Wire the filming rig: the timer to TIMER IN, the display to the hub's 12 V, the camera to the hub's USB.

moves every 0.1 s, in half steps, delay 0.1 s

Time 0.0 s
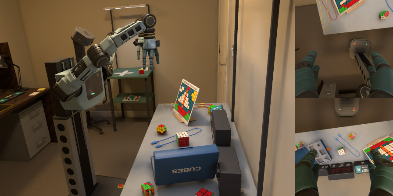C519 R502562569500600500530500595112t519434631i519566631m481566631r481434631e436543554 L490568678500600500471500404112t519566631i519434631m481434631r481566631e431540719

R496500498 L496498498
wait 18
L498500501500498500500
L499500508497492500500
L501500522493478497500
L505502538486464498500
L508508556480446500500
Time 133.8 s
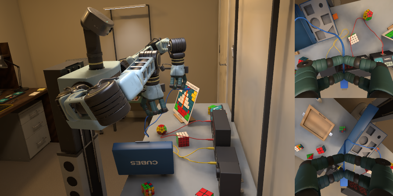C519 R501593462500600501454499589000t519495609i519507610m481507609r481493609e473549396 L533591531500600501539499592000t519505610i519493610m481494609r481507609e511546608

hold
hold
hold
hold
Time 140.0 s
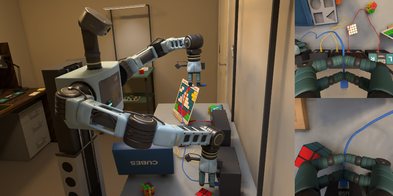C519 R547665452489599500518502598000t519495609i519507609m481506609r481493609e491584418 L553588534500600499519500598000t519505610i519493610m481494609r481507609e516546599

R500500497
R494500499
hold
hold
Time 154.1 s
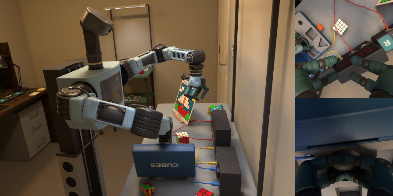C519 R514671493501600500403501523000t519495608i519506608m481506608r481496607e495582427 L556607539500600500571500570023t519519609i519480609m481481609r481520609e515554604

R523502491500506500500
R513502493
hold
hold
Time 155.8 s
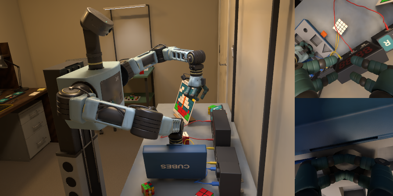C519 R524670489501600500404501529000t519496608i519506609m481506608r481496607e495582426 L556607539500600500571500570023t519519609i519480609m481481609r481520609e515554604

R490420520500502500500
R487404529500504500500t500506495
R485394538498506501500t500501497i500495494m500495495r500504496
R485390538500510503500t500492500i500505499m500505499r500493500
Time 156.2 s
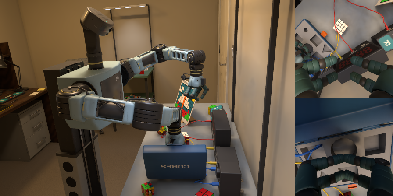C519 R522654494501600500405501531000t519495608i519506608m481506608r481495608e496572426 L556607539500600500571500570023t519519609i519480609m481481609r481520609e515554604

R485384531500522503500t500486501i500513500m500513500r500486501
R484378519501536502500t500487502i500513502m500513501r500486502
R485372506500554500500
R485370496500566500500i500505501
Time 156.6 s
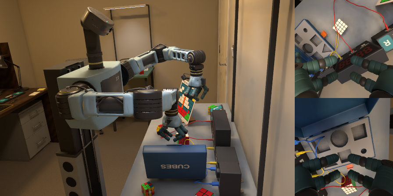C519 R520633498500600500412500548020t519481609i519517609m481518609r481482609e496563426 L556607539500600500571500570023t519519609i519480609m481481609r481520609e515554604

R486374488500574500500r500498500
R487384482501580502500
R489396481501582502500
R489408481501582502500
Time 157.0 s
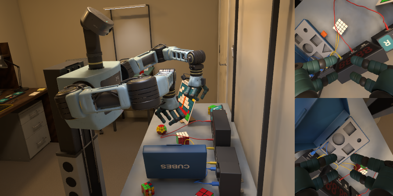C519 R518613496501600500443500582023t519480609i519519609m481520609r481480609e493553423 L556607539500600500571500570023t519519609i519480609m481481609r481520609e515554604

R490428483498570501500
R492448486498552501500
R494470492498530501500
hold
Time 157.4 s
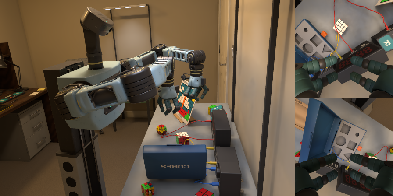C519 R517603493500600500474500596023t519480609i519519609m481520609r481480609e491547421 L556607539500600500571500570023t519519609i519480609m481481609r481520609e515554604

hold
hold
hold
L497512492500494500500
L498528484500488500500
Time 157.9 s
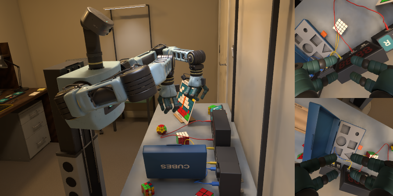C519 R517602493500600499475501597023t519480609i519519609m481520609r481480609e491547421 L556607539500600500571500570023t519519609i519480609m481481609r481520609e515554604

L501554470500476500500e519506479
L501576457500466500500e527506468
L503596449500456500500
L501608443500452500500
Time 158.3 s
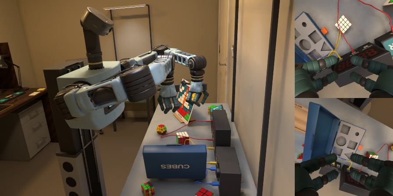C519 R517602493500600499475501597023t519480609i519519609m481520609r481480609e491547421 L556615535500600500563500578023t519519609i519480609m481481609r481520609e518555601

L501614440499450498500
L502614442499450498500
L505610445499454498500
L506606454499460498500
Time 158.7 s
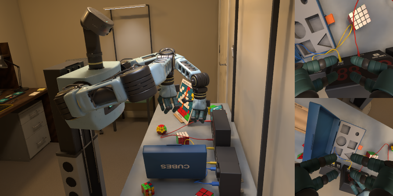C519 R517602493500600499475501597023t519480609i519519609m481520609r481480609e491547421 L558637524499600501534500594023t519519609i519480609m481481609r481520609e526561589

L507596465499472498500
L509582479498484497500e516534461
L509562489
L506542495
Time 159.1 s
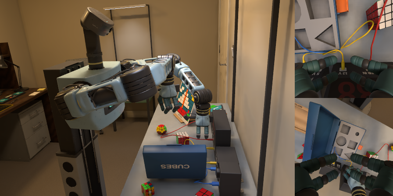C519 R517602493500600499475501597023t519480609i519519609m481520609r481480609e491547421 L559653519499600500519500598023t519519609i519480609m481481609r481520609e529567581

L503522498
hold
L499502498500500500500
hold
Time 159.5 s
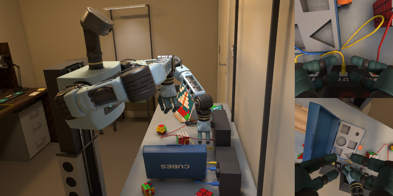C519 R517602493500600499475501597023t519480609i519519609m481520609r481480609e491547421 L560657518500600500519500598023t519519609i519480609m481481609r481520609e530569580

hold
hold
L497506500
L497514500
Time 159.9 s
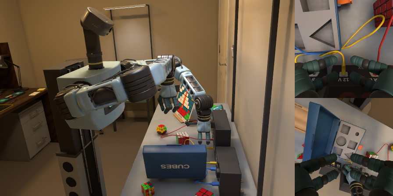C519 R517602493500600499475501597023t519480609i519519609m481520609r481480609e491547421 L560658518500600500519500598023t519519609i519480609m481481609r481520609e530569580

L496526498
L498534497
L498534497
L497530500
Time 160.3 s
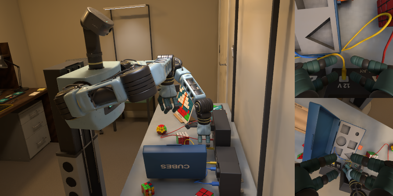C519 R517602493500600499475501597023t519480609i519519609m481520609r481480609e491547421 L560662518500600500519500598023t519519609i519480609m481481609r481520609e530571579

L497520500
L497514500
hold
hold
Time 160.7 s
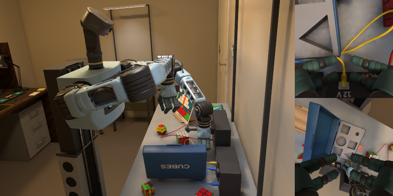C519 R517602493500600499475501597023t519480609i519519609m481520609r481480609e491547421 L560666518500600500519500598023t519519609i519481609m481481609r481520609e530573578

hold
Lt500495500i500505500m500505500r500495500
hold
Lt500495500i500505500m500505500r500495500
Lt500495500i500505500m500505500r500495500
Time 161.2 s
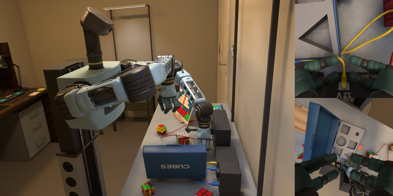C519 R517602493500600499475501597023t519480609i519519609m481520609r481480609e491547421 L560666518500600500519500598015t519515609i519484609m481485609r481516609e530573578

Lt500495500i500505500m500505500r500495500
Lt500495500i500505500m500505500r500495500
Lt500495500i500505500m500505500r500495500
Lt500495500i500505500m500505500r500499500
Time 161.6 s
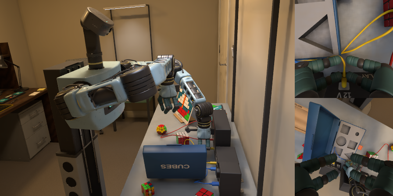C519 R517602493500600499475501597023t519480609i519519609m481520609r481480609e491547421 L560666518500600500519500598004t519510609i519489609m481490609r481511609e530573578

Lt500495500i500505500m500499500r500501500
Lt500495500i500505500m500499500
Lt500495500i500505500
Lt500495499i500506499
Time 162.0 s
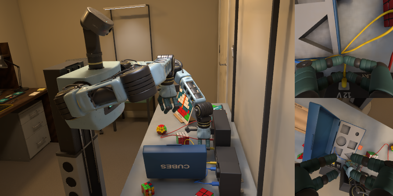C519 R517602493500600499475501597023t519480609i519519609m481520609r481480609e491547421 L560666518500600500519500598000t519505610i519492610m481490609r481512610e530573578

Li500507499
Li500507498
Lt500495496i500506495m500504497r500495497
Lt500492492i500511490m500509493r500490493
L496502501t500491491i500512488m500510492r500489492
L493500500t500492494i500511491m500507496r500492495
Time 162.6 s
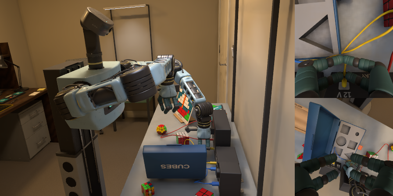C519 R517602493500600499475501597023t519480609i519519609m481520609r481480609e491547421 L560666518500600500519500598000t519504610i519493611m481492608r481510608e530573578

L491500501i500511491m500508495r500492494
L487498502t500492494i500512491r500492494
L482498503i500512490m500507494
L480498502t500491493i500513490m500508494r500492494
